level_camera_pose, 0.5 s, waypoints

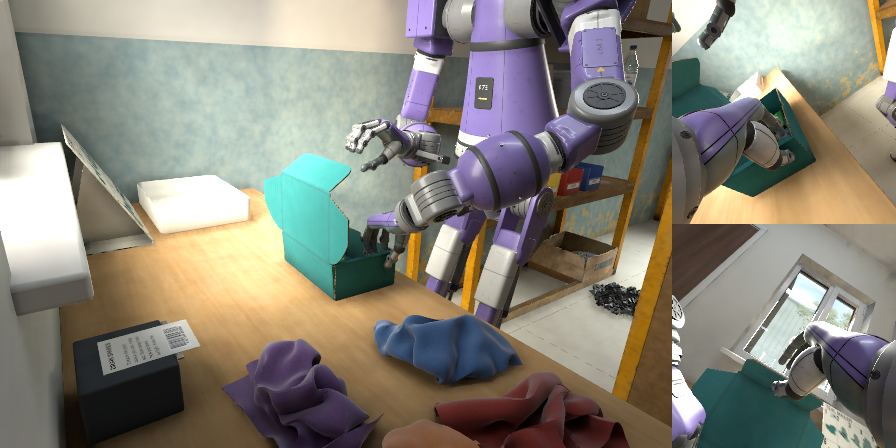R 57 156 869, -67 47 -58, -36 -88 -31, 29, tips 15 25 124, 21 68 125, 4 69 125, -12 69 122. L 105 353 804, -12 98 17, 51 21 -84, 4, tips 16 -34 124, 23 -53 125, 4 -53 124, -11 -54 119. Base. Camera 1155, 1 33 94, 100 -2 0
R514539467433547442464412469029t500500500i500500500m500500500r500500500 L526588451488598517551521416004t500500500i500500500m500500500r500500500 B500500500

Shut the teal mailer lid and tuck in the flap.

Rr500499500 L527588451489598518551521417000t503492498i498504498m500503499r500502499
